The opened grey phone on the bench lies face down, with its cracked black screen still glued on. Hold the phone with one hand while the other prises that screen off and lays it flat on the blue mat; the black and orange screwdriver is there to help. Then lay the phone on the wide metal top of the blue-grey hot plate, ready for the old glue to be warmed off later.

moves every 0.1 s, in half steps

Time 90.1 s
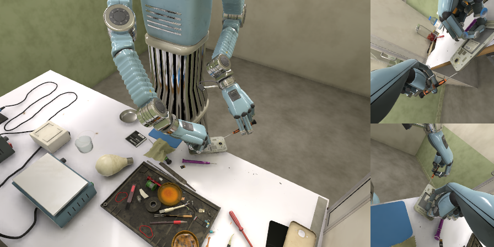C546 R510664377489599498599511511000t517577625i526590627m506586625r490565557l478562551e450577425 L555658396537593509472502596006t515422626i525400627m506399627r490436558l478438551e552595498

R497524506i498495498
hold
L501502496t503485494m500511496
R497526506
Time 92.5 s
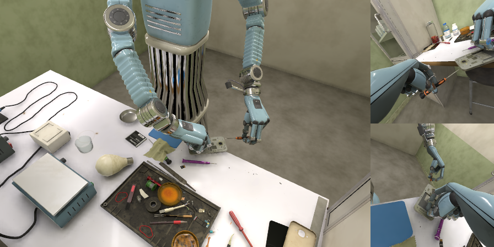C546 R510664377489599498599511512000t517577625i525590627m506586625r490565557l478562551e450577425 L561671396476597490473503596006t516422626i525400626m507399627r490436558l478438551e572585496

hold
hold
hold
L503504494500506494500
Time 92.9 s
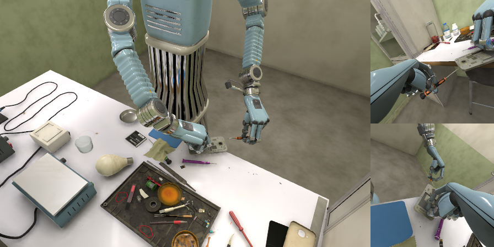C546 R510664377489599498599511512000t517577625i525590627m506586625r490565557l478562551e450577425 L561671396477597490474503596006t517422626i526400626m508400627r490436558l478438551e572585496

L503506492500512492500
L501506493501510493500
L500504494501506496500
L499502496
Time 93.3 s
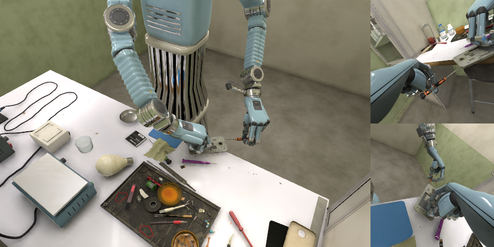C546 R510664377489599498599511512000t517577625i525590627m506586625r490565557l478562551e450577425 L561672395481598492480504598006t517422626i526400626m508400627r490436558l478438551e574585494

L497502497
hold
hold
L501502496
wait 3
L500502497
hold
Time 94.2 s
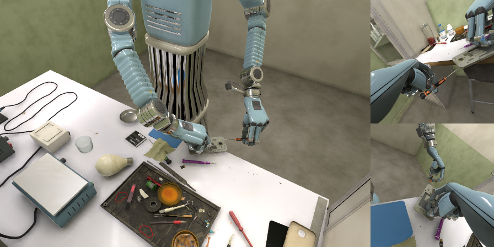C546 R510664377489599498599511512000t517577625i525590627m506586625r490565557l478562551e450577425 L561672395481598492480504598006t517422626i526400626m508400627r490436558l478438551e574585494

L497502497
L497502497
L497502497
L499502496
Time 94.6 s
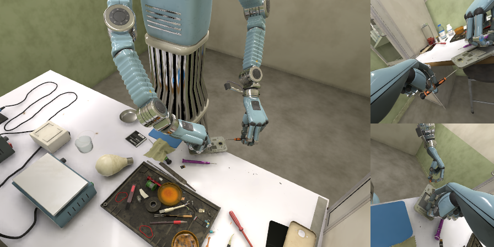C546 R510664377489599498599511512000t517577625i525590627m506586625r490565557l478562551e450577425 L560672395481598492480504598006t517422626i526400626m508400627r490436558l478438551e573585494

hold
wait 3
L500500497
hold
L501500499
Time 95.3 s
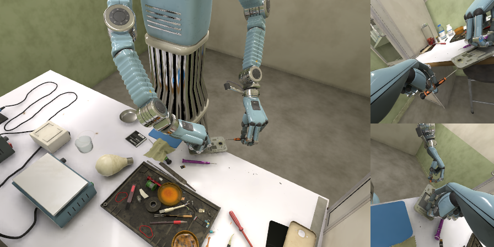C546 R510664377489599498599511512000t517577625i525590627m506586625r490565557l478562551e450577425 L560672395481598492480504598006t517422626i526400626m508400627r490436558l478438551e573585494

hold
L501500496
hold
L500500497
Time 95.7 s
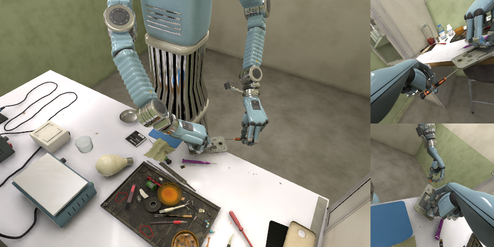C546 R510664377489599498599511512000t517577625i525590627m506586625r490565557l478562551e450577425 L560672395481598492480504598006t517422626i526400626m508400627r490436558l478438551e573585494

L500500497
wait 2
L500502497
L499502496
hold
L497502497
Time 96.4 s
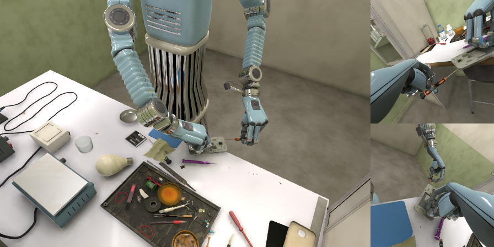C546 R510664377489599498599511512000t517577625i525590627m506586625r490565557l478562551e450577425 L560672395481598492480504598006t517422626i526400626m507400627r490436558l478438551e573585494

hold
L496500496
hold
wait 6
L494498497501502496500
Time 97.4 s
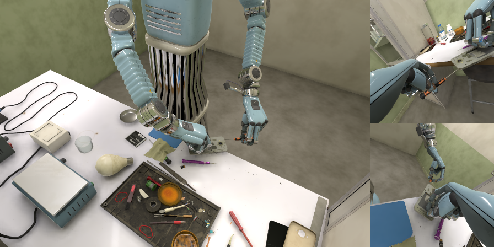C546 R510664377489599498599511512000t517577625i525590627m506586625r490565557l478562551e450577425 L559672395481598492480504598006t517423626i526400626m507400627r490436558l478438551e573585494

L493494496501502493500
L492490494503500489500
L492488494504500484500
L489486494504500484500e511496494
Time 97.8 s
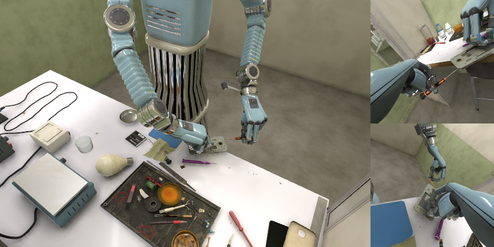C546 R510664377489599498599511512000t517577625i525590627m506586625r490565557l478562551e450577425 L560670395490599494480504598006t517423626i526400626m507400627r490436558l478438551e574584494

L489486494504502484500
L489486494503502483500
L487486496503500483500
L487490496504500487500
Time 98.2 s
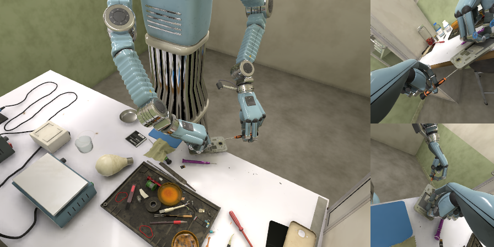C546 R510664377489599498599511512000t517577625i525590627m506586625r490565557l478562551e450577425 L559666395504600497481504598006t517423626i526400626m507400627r490436558l478438551e575584494

L489492494503502492500
L490496493501502496500
hold
hold
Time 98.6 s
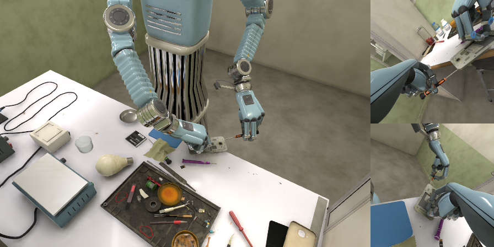C546 R510664377489599498599511511000t517577625i525590627m506586625r490565557l478562551e450577425 L559665395509600498481504598006t517423626i526400626m507400627r490436558l478438551e575585493

L490496496503502494500
L487490496504500487500t502484494i498509498m498510496
L486488494504500484500
L486490494503502483500
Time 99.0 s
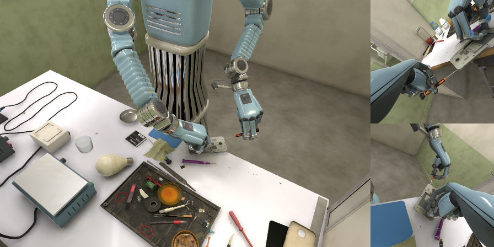C546 R510664377489599498599511511000t517577625i525590627m506586625r490565557l478562551e450577425 L558663395517598500481503598006t516423626i525400626m506400626r490436558l478438551e574586493

L487490493503502483500
L487488493506500483500e493514487
L486488494506500483500e493516487
L492490494504500484500
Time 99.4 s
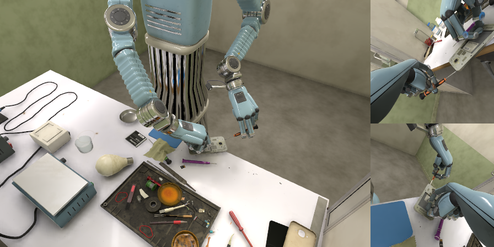C546 R510664377489599498599511511000t517577624i525590627m506586625r490565557l478562551e450577425 L556660394530595503482503598006t516423626i525400627m506400626r490436558l478438551e572589491

L496496496503500489500
L500500497501500496500
hold
hold
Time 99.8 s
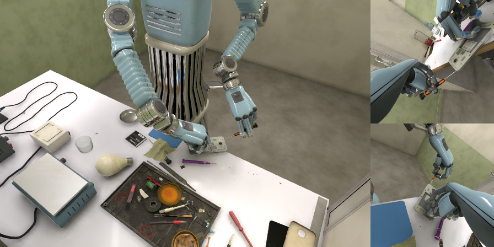C546 R510664377489599498599511512000t517577625i525590627m506586625r490565557l478562551e450577425 L556659394535594504482503598006t516423626i525400627m506400626r490436558l478438551e571590490

hold
L506502497
L510504499
L513506499
L517506500501500501500
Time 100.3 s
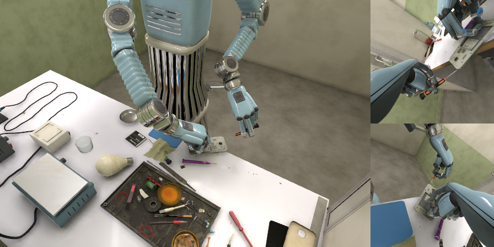C546 R510664377489599498599511512000t517577625i525590627m506586625r490565557l478562551e450577425 L558660394535594504482503598006t516423626i525400627m506400626r490436558l478438551e572589491

L520508500501500510500
L520514500500500520500
L520518500499498527500
L520520500497498531500
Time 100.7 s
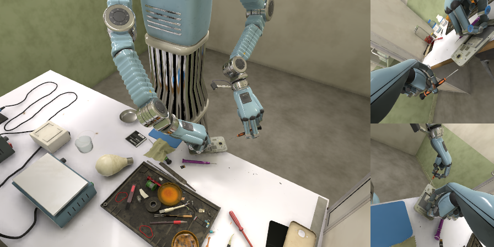C546 R510664377489599498599511512000t517577625i525590627m506586625r490565557l478562551e450577425 L561662395522597504482501598006t516423626i525400627m506400626r490436558l478438551e576585491

L521522501499498533500
L521522501499500533500
L520522500497498534500
L518522499499498533500
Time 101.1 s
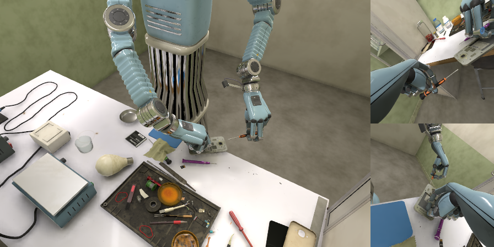C546 R510664377489599498599511511000t517577625i525590627m506586625r490565557l478562551e450577425 L564667396497600502481498598006t516423626i525400627m506400626r490436558l478438551e581580491

L514520500500498528500
L510516499500500523500
L506510497499500513500
L503504497
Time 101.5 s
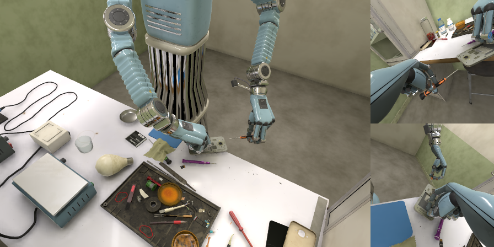C546 R510664377489599498599511511000t517577625i525590627m506586625r490565557l478562551e450577425 L565670396481598501481496598006t516423626i525400627m506400626r490436558l478438551e584578490

hold
hold
L493510496504502507500
L487516493506504514500
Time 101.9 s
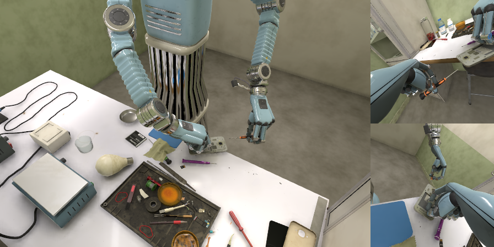C546 R510664377489599498599511511000t517577624i525590627m506586625r490565557l478562551e450577425 L565671396479598502481494598006t516423626i525400627m506400626r490436558l478438551e585578489

L486518492504506516500
L486516492504504516500
L487510493
L490504493503502503500
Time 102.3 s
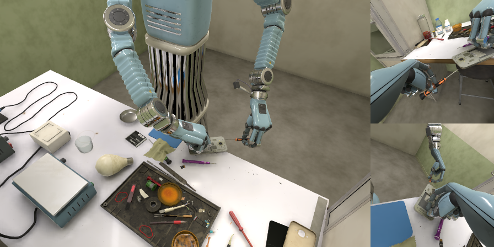C546 R510664377489599498599511511000t517577625i525590627m506586625r490565557l478562551e450577425 L561673395469595505485490598006t516423626i525400627m506400626r490436558l478438551e588578484

hold
hold
hold
hold
L500502497e486508511
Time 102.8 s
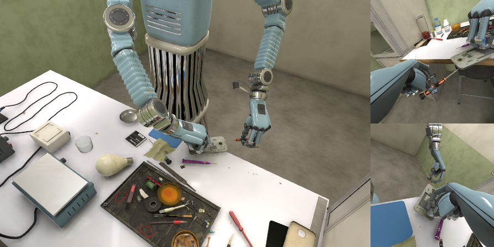C546 R510664377489599498599511511000t517577624i525590627m506586625r490565557l478562551e450577425 L560673395469595505486490598006t516423626i525400627m506400626r490436558l478438551e589578483

Le476514521
Le475516520
Le477514517
Le476514518
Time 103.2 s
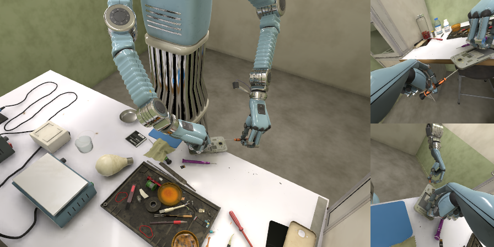C546 R510664377489599498599511512000t517577625i525590627m506586625r490565557l478562551e451577425 L560673395469595506486490598006t516423626i525400627m506400626r490436558l478438551e584581487

Le473516518
Le472516517
Le469518517
L501502499500500500500e462520518
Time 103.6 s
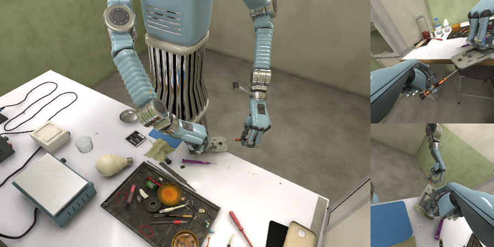C546 R510664377489599498599511511000t517577624i525590627m506586625r490565557l478562551e450577425 L560673395469595506486490598006t516423626i525400627m506400626r490436558l478438551e578585490

Lt501484494i498510497m501509497e455524520
Le446528517
Le434534516
L500502497496498499500e443526514
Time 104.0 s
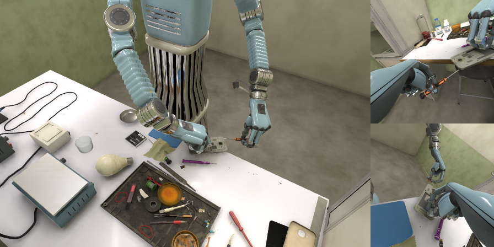C546 R510664377489599498599511512000t517577624i525590627m506586625r490565557l478562551e450577425 L560673395469595505486490598006t516423627i525401627m507400626r490436558l478438551e566591494

L500502500487496496500e475504514
L500500503477494492500
L499500504469492492500
L500502506467490490500
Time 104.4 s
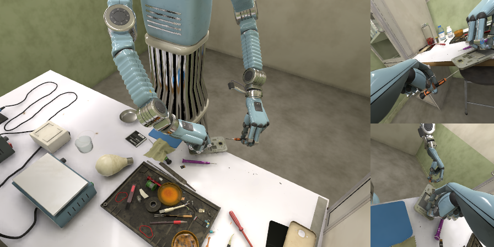C546 R510664377489599498599511512000t517577624i525590627m506586625r490565557l478562551e451577425 L560673395473596488481507598006t516423627i525401627m507400626r490436558l478438551e565589497

L503504506467490490500e551482480
L500502506465492490500
L501502504465492490500
L499500504465492490500
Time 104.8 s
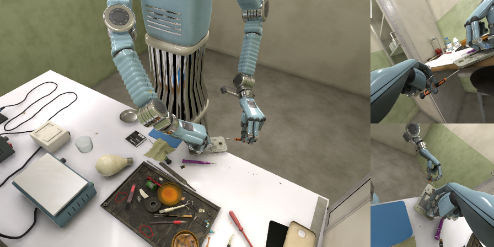C546 R510664377489599498599511511000t517577624i525590627m506586625r490565557l478562551e450577425 L560673396483591462476533591006t516423627i525401627m507400626r490436558l478438551e572588493

L499502504466492489500
L499504501469492492500
L497504500473494493500e483532469
L499502499480496494500
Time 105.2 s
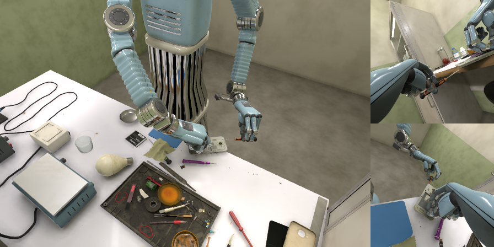C546 R510664377489599498599511512000t517577624i525590627m506586625r490565557l478562551e450577425 L560673396492580441475556579006t516423627i525401627m507400626r490436558l478438551e567595488

hold
hold
Lt503483494
hold
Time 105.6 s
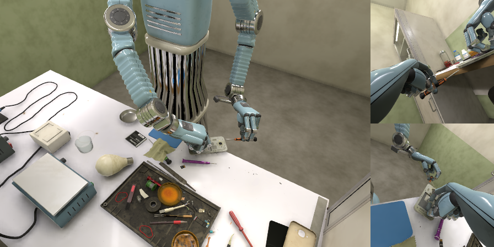C546 R510664377489599498599511512000t517577624i525590627m506586625r490565557l478562551e451577425 L560673396493578438475559577006t516423627i525401627m507400626r490436558l478438551e566596486

L503502497504500501500
L503500494514502503500
L504498493523504506500e530470518
L504498493530506507500
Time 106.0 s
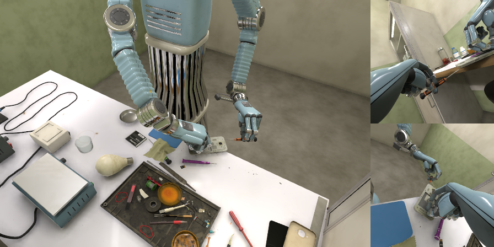C546 R510664377489599498599511511000t517577624i525590627m506586625r490565557l478562551e450577425 L560673396491583445475551582006t516423627i525401627m508400626r490436558l478438551e569593488

L503498492534508508500
L504498490535508510500
L504498490535508510500
L503498489534508508500
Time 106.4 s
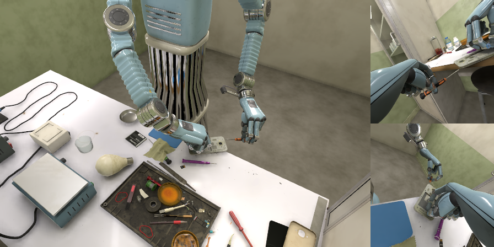C546 R510664377489599498599511511000t517577624i525590627m506586625r490565557l478562551e450577425 L561673395482593469477526594006t516423627i525401627m508400626r490436558l478438551e573586493

L499496484531510508500
L497496486528510508500e377548533
L500498494528508508500e383552513
L504506501530504507500e445530493
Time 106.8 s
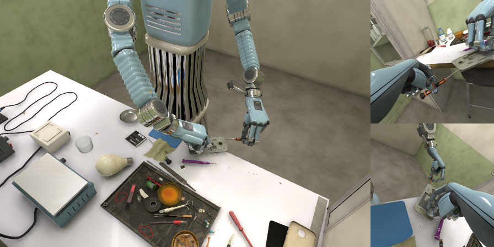C546 R510664377489599498599511512000t517577624i525590627m506586625r490565557l478562551e450577425 L560671394474596492483504598006t516423627i525401627m508400626r490436558l478438551e554593498

L506506497524504504500
L504504496514502503500e510504490
L501502496
hold
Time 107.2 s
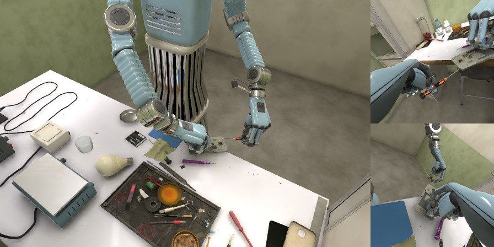C546 R510664377489599498599511512000t517577624i525590627m506586625r490565557l478562551e451577425 L560672395472596504485492598006t516423627i525401627m508400626r490436558l478438551e554595496

hold
L501504496504500499500
L501506496507498499500e500504494
L499506496508498500500
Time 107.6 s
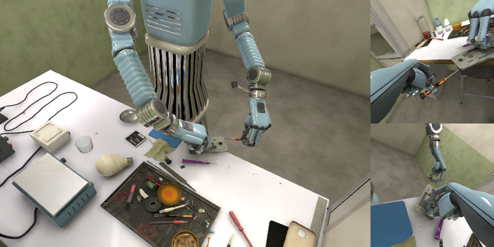C546 R510664377489599498599511512000t517577624i525590627m506586625r490565557l478562551e451577425 L561672395472596506484490598006t516423627i525401627m508400626r490436558l478438551e554596496

L499504496507498501500e504502496
L499502496
L499502496501500499500e511496500
L499502496e514494500
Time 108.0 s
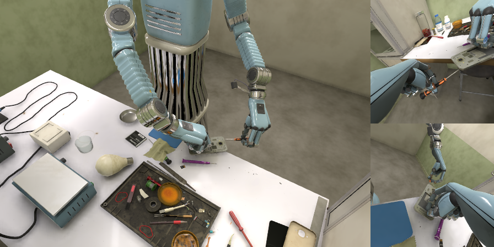C546 R510664377489599498599511512000t517577624i525590627m506586625r490565557l478562551e451577425 L560673395472596508483486598006t516423627i525401627m508400626r490436558l478438551e555596495

Le511496500
L500502497
hold
hold
L500500497
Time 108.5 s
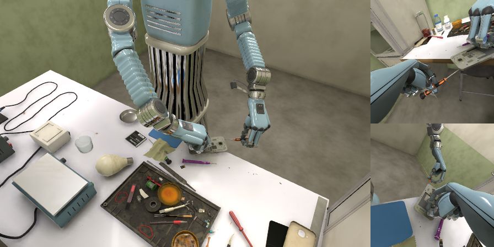C546 R510664377489599498599511512000t517577624i525590627m506586625r490565557l478562551e450577425 L560673395472596508483487598006t516423627i525401627m508400626r490436558l478438551e557595495

Le511494500
L500500497
L500500497e516492501
L499498496e513494501
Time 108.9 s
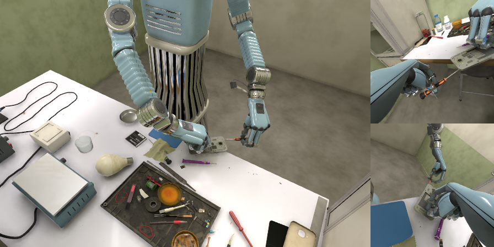C546 R510664377489599498599511512000t517577624i525590627m506586625r490565557l478562551e451577425 L559672395472596508483487598006t516423627i525401627m508400626r490436558l478438551e559594495

L501496496e506498500
L501498499e500498500
L501498499e499498501
L500500497e499500501
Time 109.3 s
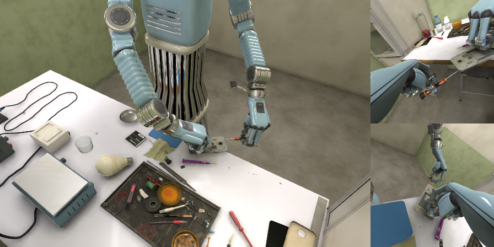C546 R510664377489599498599511512000t517577624i525590627m506586625r490565557l478562551e451577425 L559671395472596508483487598006t516423627i525401627m507400626r490436558l478438551e559593495

Le500502500
L499500496
L497500497
L496500496
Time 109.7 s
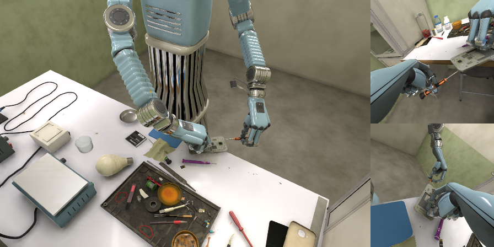C546 R510664377489599498599511512000t517577624i525590627m506586625r490565557l478562551e450577425 L559671395473596508483486598006t516423627i525401627m507400626r490436558l478438551e559594496

hold
L494500494
hold
hold
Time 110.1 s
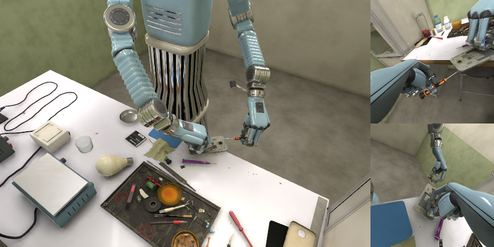C546 R510664377489599498599511512000t517577624i525590627m506586625r490565557l478562551e450577425 L559671395473596509483486598006t516423627i525401627m507400626r490436558l478438551e559594496

hold
hold
Le514494497
Le542482494
Le559474489
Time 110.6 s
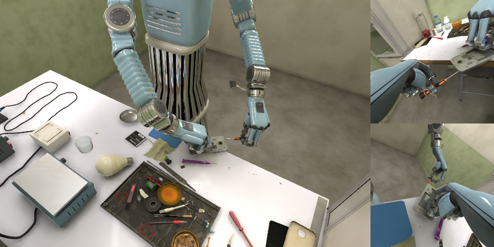C546 R510664377489599498599511512000t517577624i525590627m506586625r490565557l478562551e450577425 L559671395473596509483486598006t516423627i525401627m507400626r490436558l478438551e563592495

Le561472484
Le557472483
Le551474480
Le548476477
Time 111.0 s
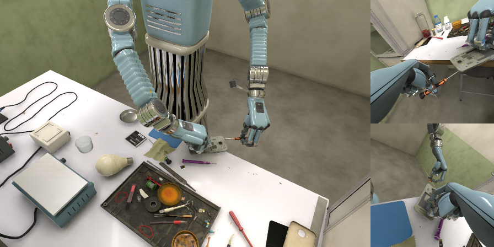C546 R510664377489599498599511512000t517577624i525590627m506586625r490565557l478562551e450577425 L559671395473596509483486598006t516423627i525401627m507400626r490436558l478438551e575586492

Le541478479
L493496496501498499500t504483493i499509497m498509497
L492492497503496492500
L490488499503496486500
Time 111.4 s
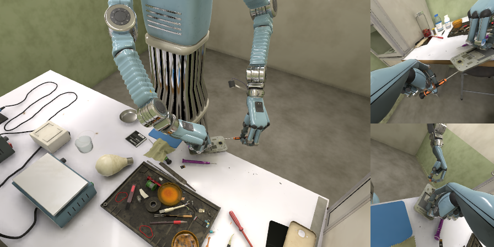C546 R510664377489599498599511512000t517577624i525590627m506586625r490565557l478562551e451577425 L559671395476597509481486597005t516422626i525401627m506400626r490436558l478438551e577584491

L490486499503496483500e466516517
L489486497504494484500e473514510
L489486497504494484500e480512506
L490486496503494483500e487512501
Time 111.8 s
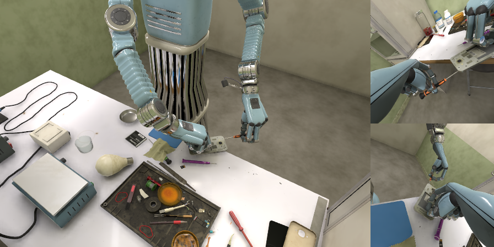C546 R510664377489599498599511512000t516577624i525590627m506586625r490565557l478562551e451577425 L558667396488599511475486596005t516423626i525401627m506400626r490436558l478438551e572587494

L493486499504494482500e492510497
L493486499504496482500e494508494
L493488496506500483500e494510492
L494490494504500484500e499510490
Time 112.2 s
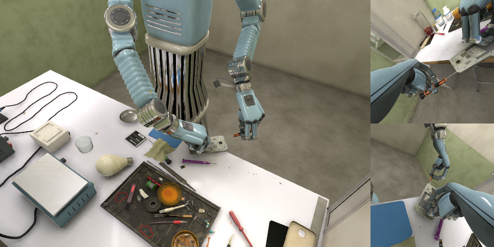C546 R510664377489599498599511511000t516577624i525590627m506586625r490565557l478562551e451577425 L557664396501599514471487595005t517423626i526401627m506400626r490436558l478438551e570589493

L494490494503500486500e503508489
hold
hold
hold
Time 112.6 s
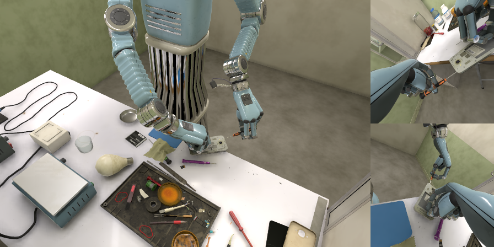C546 R510664377489599498599511512000t516577624i525590627m506586625r490565557l478562551e451577425 L557663396508599515470488594005t517422626i526401627m506400626r490436558l478438551e570590492

L504500499
L508500500
L513502501
L516502501
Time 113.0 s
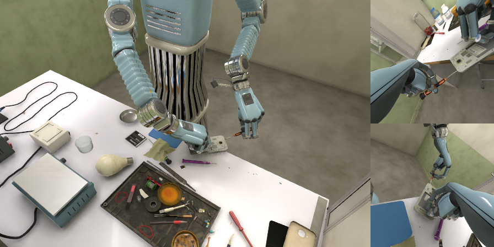C546 R510664377489599498599511512000t516577624i525590627m506586625r490565557l478562551e451577425 L558663396507599515470488595005t517422626i526400627m506400626r490436558l478438551e571589492

L517500503
L517500503
L511500500
hold
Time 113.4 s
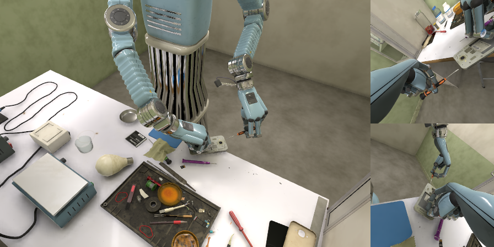C546 R510664377489599498599511512000t516577624i525590627m506586625r490565557l478562551e451577425 L561663397507599515470487594005t517422626i526400626m506400626r490436558l478438551e573587493

Lt502483494m500508498
L501502499501500499500
hold
hold
